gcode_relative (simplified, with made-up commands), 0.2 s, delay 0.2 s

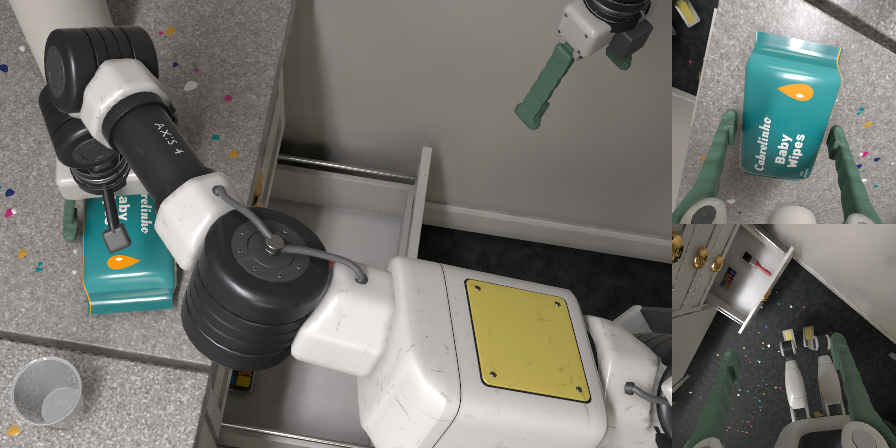R 425 86 884, 0 0 -100, 0 -100 0, 124. L 644 576 727, 0 -1 -100, 50 87 -1, 124. Camera 113 678 1818, 32 -26 -91, -58 -81 3

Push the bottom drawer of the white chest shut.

T2 G91 G1 X0.1 Y-12.9 Z20.7 A-2.8 B-3.2 C0.6 S124.0
